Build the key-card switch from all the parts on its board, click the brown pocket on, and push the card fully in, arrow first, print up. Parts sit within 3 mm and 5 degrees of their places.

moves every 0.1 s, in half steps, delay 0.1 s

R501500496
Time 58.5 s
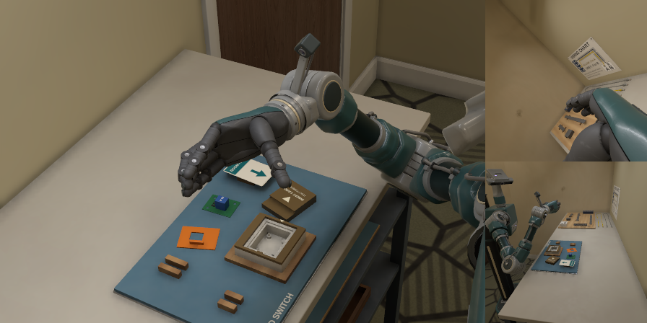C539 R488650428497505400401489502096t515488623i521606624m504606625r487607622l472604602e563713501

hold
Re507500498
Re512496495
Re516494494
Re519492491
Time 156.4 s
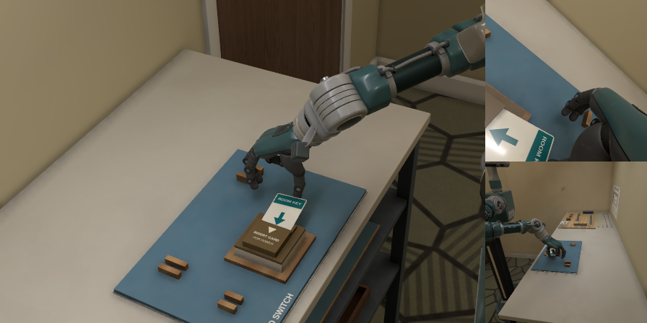C539 R502717497501600500411501546063t515508625i523586626m506586625r490540566l478539560e602652512

R501496488
R501496488
R501496488
R499498487
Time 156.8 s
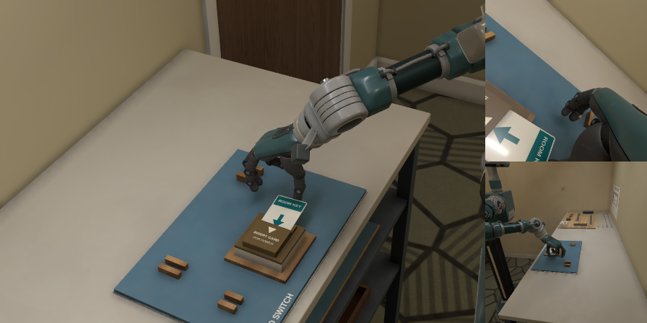C539 R502717495501600500411500546063t515508625i523586626m506586625r490540566l478539560e601653511

R500498485
R500498485
R500498485
R499498487
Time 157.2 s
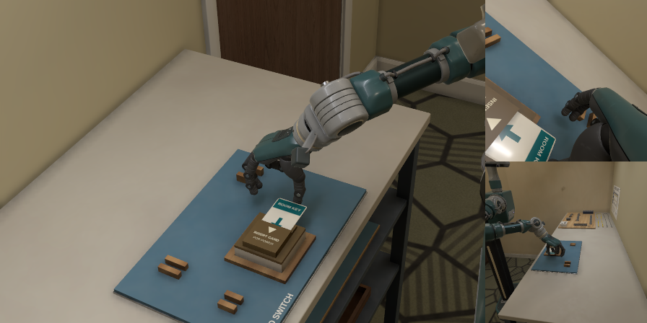C539 R502716493501600500411500546063t515508625i523586626m506586625r490540566l478539560e601656511

R497498487
R495498486
R495498486
R495498486
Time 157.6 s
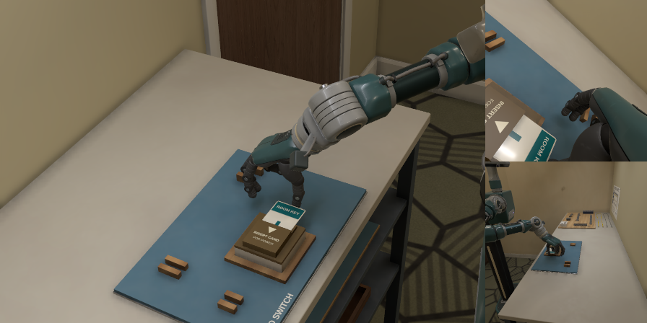C539 R501716491501600500411501546063t515508625i523586626m506586625r490540566l478539560e600659511

R495500488
R495500488
R495500488
R495498486
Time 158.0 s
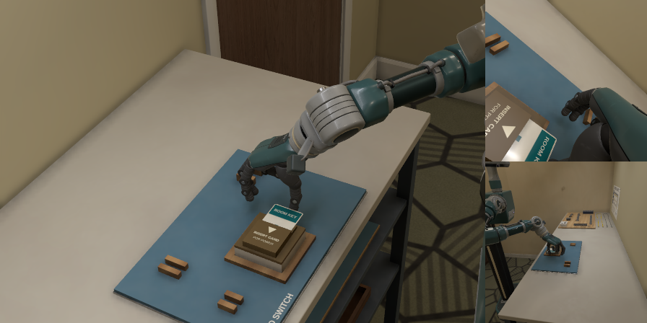C539 R500716489501600500411501546063t515508625i523586626m506586625r490540566l478539560e598663511

R495498486
R495498488
R495500488
R497500489
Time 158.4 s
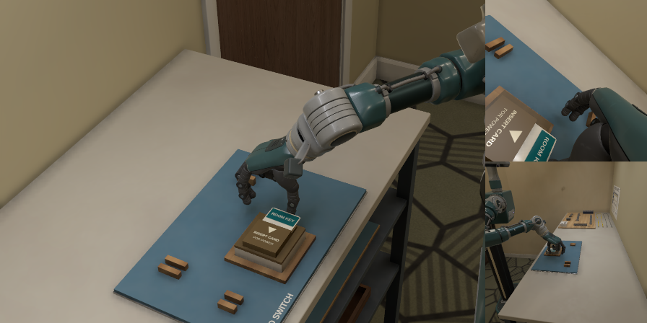C539 R499716487501600500411501546063t515508625i523586626m506586625r490540566l478539560e597667510

R497498489
R496498491
hold
hold
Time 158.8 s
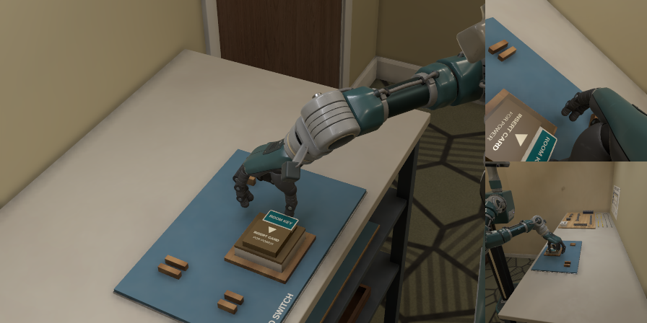C539 R498716485501600500411501546063t515508625i523586626m506586625r490540566l478539560e595670509

hold
R504498501t501493500i500506500m500506500
R507496506t501486499i500511500m500511500
R510486515t500485499i500512500m500512500
R515472521501498502500t500492500
